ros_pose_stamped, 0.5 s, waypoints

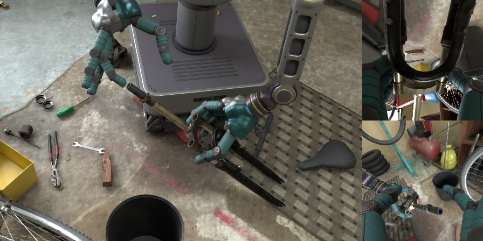R 515 -304 614, 85 32 -41, 22 -94 -27, 120, tips 0 -76 232, 37 164 206, 0 73 234, -37 164 207. L 576 -109 302, -10 -65 -75, 98 -17 2, 112, tips 0 76 232, 37 -60 234, 0 -64 234, -37 -74 234. Camera 1372 -420 1402, -62 18 -76, 20 98 7
right_pose: {position: {x: 0.5147, y: -0.3038, z: 0.6139}, orientation: {x: -0.839, y: -0.023, z: -0.514, w: 0.177}}
right_gripper: {position: 0.1201}
right_thumb: {thumb_x: 0.0000, thumb_y: -0.0756, thumb_z: 0.2319}
right_index: {index_x: 0.0368, index_y: 0.1641, index_z: 0.2064}
right_middle: {middle_x: 0.0000, middle_y: 0.0728, middle_z: 0.2344}
right_ring: {ring_x: -0.0368, ring_y: 0.1644, ring_z: 0.2065}
left_pose: {position: {x: 0.5759, y: -0.1091, z: 0.3021}, orientation: {x: 0.719, y: 0.599, z: -0.263, w: 0.232}}
left_gripper: {position: 0.1115}
left_thumb: {thumb_x: 0.0000, thumb_y: 0.0757, thumb_z: 0.2318}
left_index: {index_x: 0.0368, index_y: -0.0604, index_z: 0.2339}
left_middle: {middle_x: 0.0000, middle_y: -0.0641, middle_z: 0.2337}
left_ring: {ring_x: -0.0368, ring_y: -0.0739, ring_z: 0.2339}

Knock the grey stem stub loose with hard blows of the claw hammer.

right_pose: {position: {x: 0.4918, y: -0.2691, z: 0.5793}, orientation: {x: -0.811, y: -0.091, z: -0.557, w: 0.155}}
right_gripper: {position: 0.1203}
right_thumb: {thumb_x: 0.0000, thumb_y: -0.0756, thumb_z: 0.2318}
right_index: {index_x: 0.0369, index_y: 0.1640, index_z: 0.2061}
right_middle: {middle_x: 0.0000, middle_y: 0.0729, middle_z: 0.2348}
right_ring: {ring_x: -0.0369, ring_y: 0.1638, ring_z: 0.2061}
left_pose: {position: {x: 0.5758, y: -0.1077, z: 0.3070}, orientation: {x: 0.715, y: 0.605, z: -0.267, w: 0.227}}
left_gripper: {position: 0.0968}
left_thumb: {thumb_x: 0.0000, thumb_y: 0.0541, thumb_z: 0.2303}
left_index: {index_x: 0.0369, index_y: -0.0564, index_z: 0.2339}
left_middle: {middle_x: 0.0000, middle_y: -0.0565, middle_z: 0.2334}
left_ring: {ring_x: -0.0369, ring_y: -0.0598, ring_z: 0.2341}
